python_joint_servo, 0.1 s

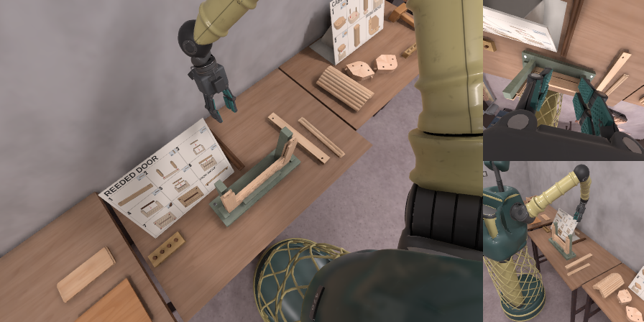R joints 141 39 10 108 144 61 38, 619 -378 327, -32 15 -94, -39 -92 -1, 50. Torso joints 775. Base. Camera 351 -14 952, 20 -34 -92, -89 -45 -3
arm.servo_j([2.466, 0.678, 0.172, 1.876, 2.505, 1.064, 0.664])
arm.gripper.move(0.050)
torso.move(0.775)
base.move(0.000, 0.000, 0.000)

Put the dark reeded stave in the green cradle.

arm.servo_j([2.467, 0.716, 0.117, 1.916, 2.407, 0.894, 0.685])
